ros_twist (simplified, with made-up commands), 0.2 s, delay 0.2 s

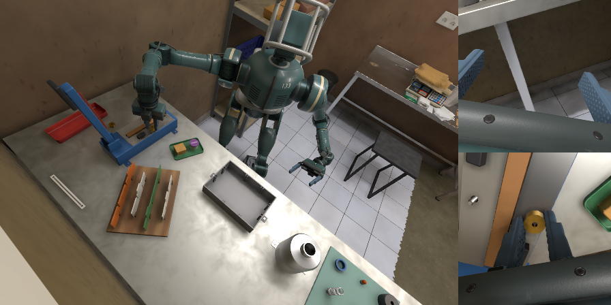R 453 -434 888, 0 0 -100, -11 99 0, 23. L 382 277 744, 76 -65 -7, -61 -67 -42, 110. Base. Camera 975 -131 1585, -59 3 -81, -21 96 19

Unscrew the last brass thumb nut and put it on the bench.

right_twist: {linear: {x: -0.001, y: -0.001, z: -0.004}, angular: {x: 0.03, y: 0.01, z: -2.07}}
right_gripper: {position: 0.038}
left_twist: {linear: {x: 0.000, y: 0.000, z: 0.000}, angular: {x: 0.00, y: 0.00, z: 0.00}}
left_gripper: {position: 0.110}
cmd_vel: {linear: {x: 0.000, y: 0.000}, angular: {z: 0.00}}
